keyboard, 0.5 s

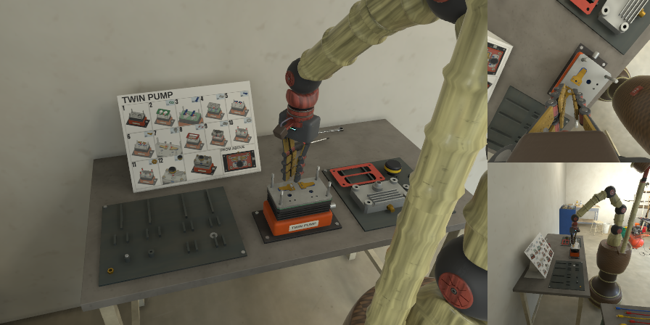R 136 623 813, -1 100 0, 79 0 -62, 14. Base. Camera 1582, 0 59 81, 100 0 0

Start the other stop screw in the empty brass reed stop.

> a84 r24 s31 q13 z3
